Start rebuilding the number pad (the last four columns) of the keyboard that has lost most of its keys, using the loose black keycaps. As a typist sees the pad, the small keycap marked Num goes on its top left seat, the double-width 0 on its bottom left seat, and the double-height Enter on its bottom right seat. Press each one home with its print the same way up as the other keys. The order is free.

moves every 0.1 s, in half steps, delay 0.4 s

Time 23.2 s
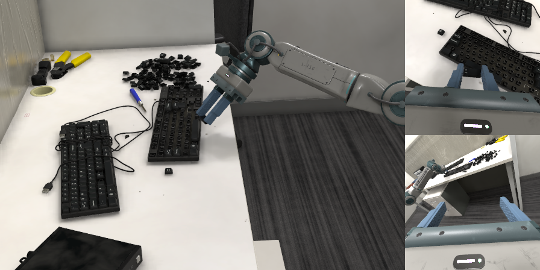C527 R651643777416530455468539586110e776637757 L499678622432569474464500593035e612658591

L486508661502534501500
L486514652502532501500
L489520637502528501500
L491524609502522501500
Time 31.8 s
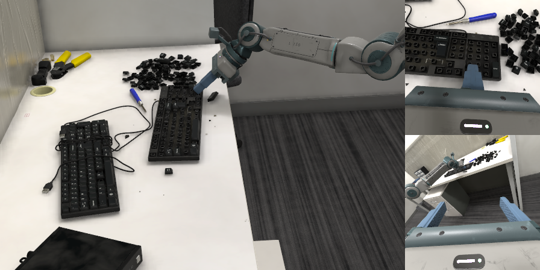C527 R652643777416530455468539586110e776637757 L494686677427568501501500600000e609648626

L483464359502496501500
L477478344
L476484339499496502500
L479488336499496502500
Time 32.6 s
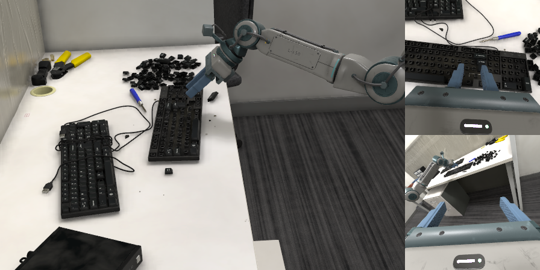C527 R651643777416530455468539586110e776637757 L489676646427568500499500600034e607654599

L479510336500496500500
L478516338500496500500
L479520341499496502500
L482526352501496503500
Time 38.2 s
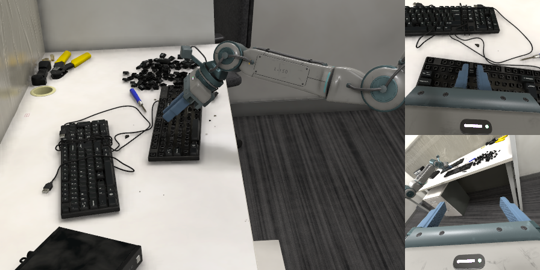C527 R651643777416530455468539586110e776637757 L476678628425567498497500600016e600648594

L497516644500504500500
L498522626500504500500
L499528590
L501528557
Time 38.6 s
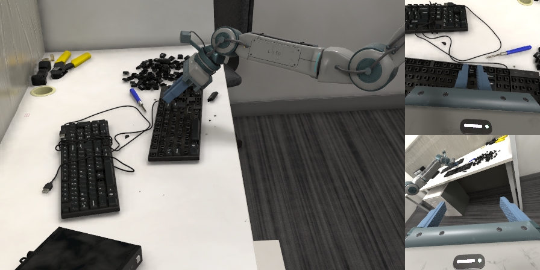C527 R651643777416530455468539586110e776637757 L475678653425567499499500600016e597642615

L504520527
L502510508
L502502501502502501500
hold
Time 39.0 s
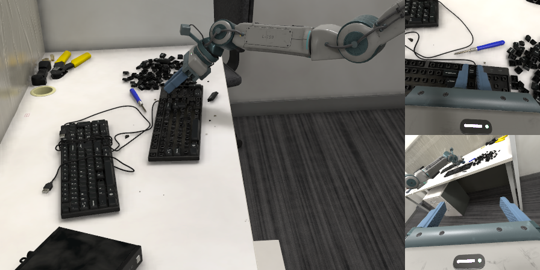C527 R651643777416530455468539586110e776637757 L475682673425567500501501600016e594631629

hold
hold
L501498498
L503500499
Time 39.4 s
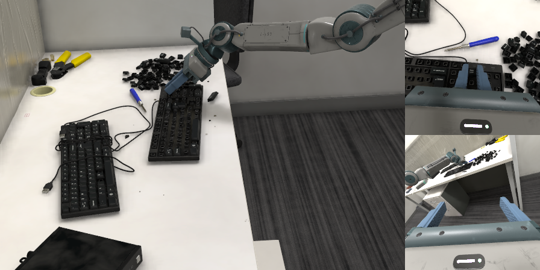C527 R651643777416530455468539586110e776636757 L475684676425566501502500600016e593630630

L503504499
L503506499
L503508499
L503506499
L502504496
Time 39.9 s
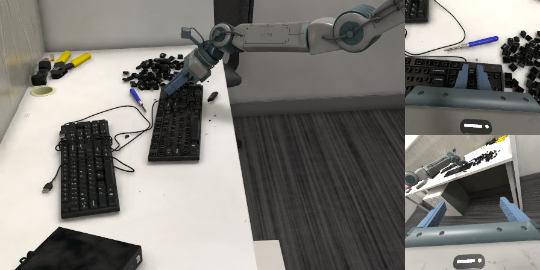C527 R651643777416530455468539586110e776637757 L475685676425566502502500600016e593629630

L502502496
hold
hold
hold
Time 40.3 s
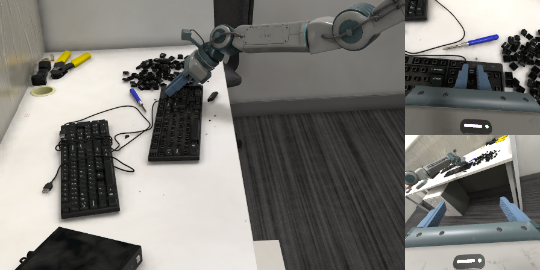C527 R651643777416530455468539586110e776637757 L475686676425566502502500600016e593629631

L502498496
L502494496
L503492495
hold
L503494495500498500500
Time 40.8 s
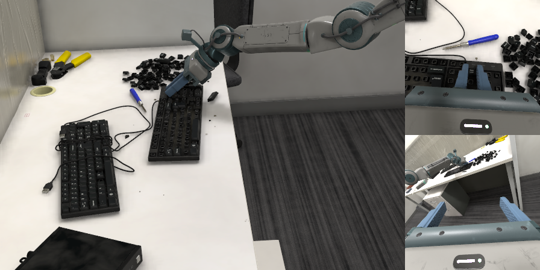C527 R652643777416530455468539586110e776637757 L475686676425566502502500600016e593628631

L502498496
L502502496
L501504498
hold
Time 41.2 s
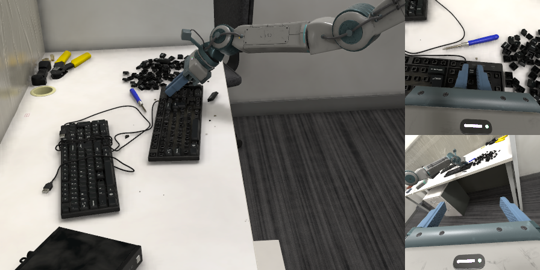C527 R651643777416530455468539586110e776637757 L475686676425566502502500600016e593629630

L502500496
hold
hold
hold
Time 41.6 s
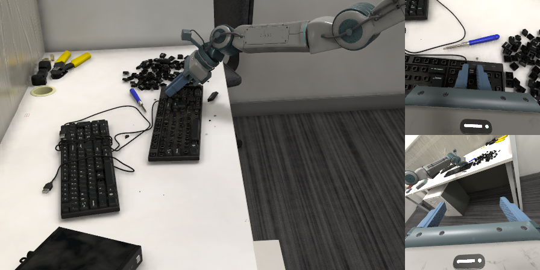C527 R651643777416530455468539586110e776637757 L475687676425566501501500600016e593628631

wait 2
L503496495
hold
L501496494
L501496494
hold
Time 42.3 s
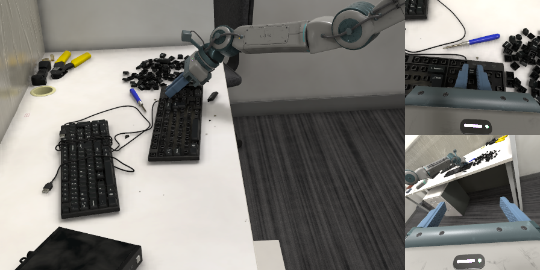C527 R651643777416530455468539586110e776637757 L475687676425566501501500600016e593628631

hold
L503496495500500500510
hold
hold
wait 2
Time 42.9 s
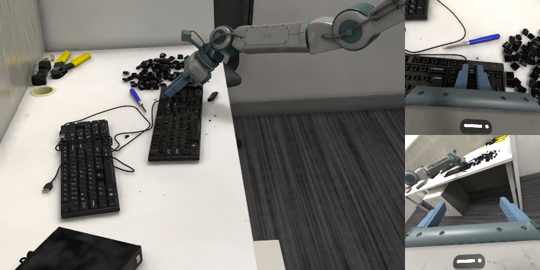C527 R651643777416530455468539586110e776637757 L475687675425566501501500600016e593629631

hold
hold
L501490498
L501484498
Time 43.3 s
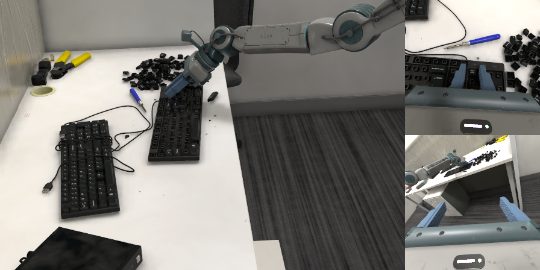C527 R651643777416530455468539586110e776637757 L475687675425566501501500600026e593629630

L501480498
L499482497
hold
hold
L502494496
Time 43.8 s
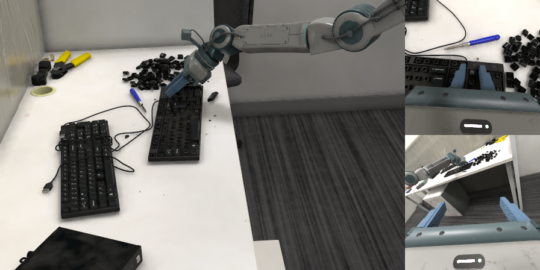C527 R651643777416530455468539586110e776637757 L475685675425566501501500600026e593629630

L502496496500500500474
hold
hold
hold
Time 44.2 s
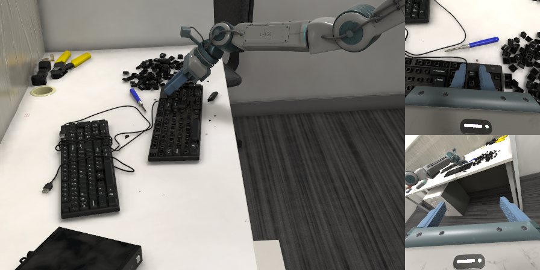C527 R651643777416530455468539586110e776637757 L475684675425566501501500600026e593629630

hold
hold
hold
L502502496
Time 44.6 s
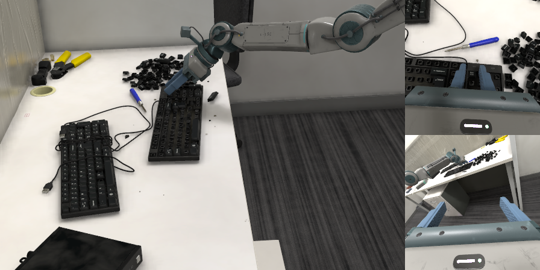C527 R651643777416530455468539586110e776637757 L475684675425566501501500600012e593629630

L502510496
L502520496499500497500
L505528496500500496500
L505534496499500493500
L509544491498500492500
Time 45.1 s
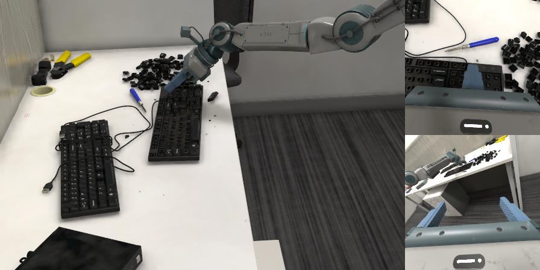C527 R651643777416530455468539586110e776637757 L475684675425566501501500600000e593629630

L510548490499500490500
L510552490
L511550488
hold
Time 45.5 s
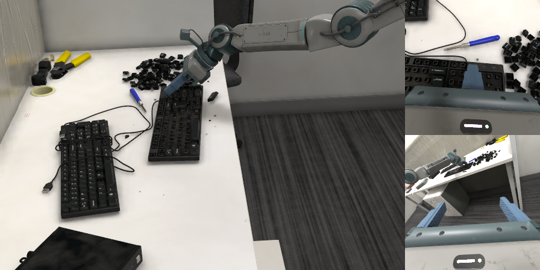C527 R652643777416530455468539586110e776637757 L474686675426567501501500600000e590624632

hold
hold
hold
L510532490498500492500
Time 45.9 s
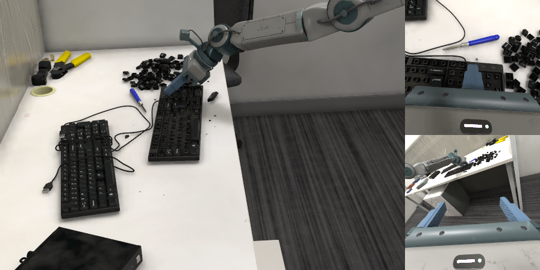C527 R653643777416529455468539586110e776637757 L474686676426567501502500600000e588619634

L509512491498500495500
L508494493498500499500
L506474497501500503500
L505460498
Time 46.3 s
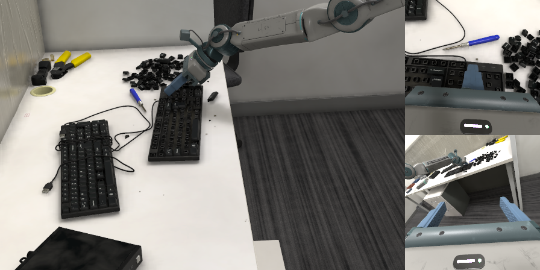C527 R653643777416530455468539586110e775637757 L474686676425567502502499600000e588620633

L504448500
L513434498
L519422494502500501540
L534408487500500500540
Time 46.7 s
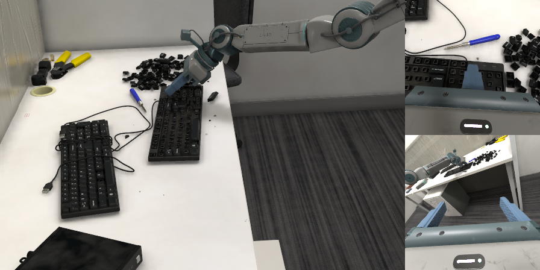C527 R651643777416530455468539586110e776637757 L475686675425566501502500600000e594630630

L552398483500500500540
L569402478500500500540
L576414477500500500540
L568438480500500500540
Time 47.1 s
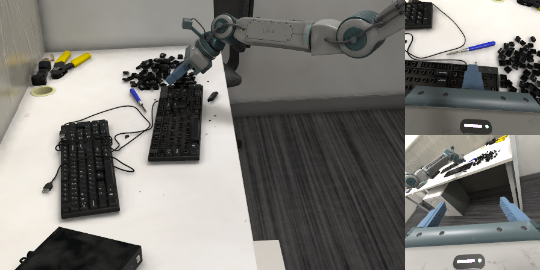C527 R652643777416530455468539586110e776636757 L477675675425566502502499600000e597635627

L552460485500500500540
L531478489500500500524
hold
L507496495
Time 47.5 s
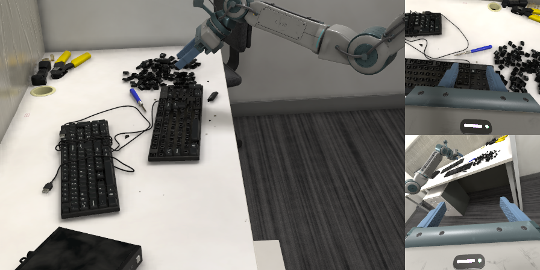C527 R651643777416530455468539586110e776637757 L485662673425566502502499600067e602643624

hold
hold
hold
hold
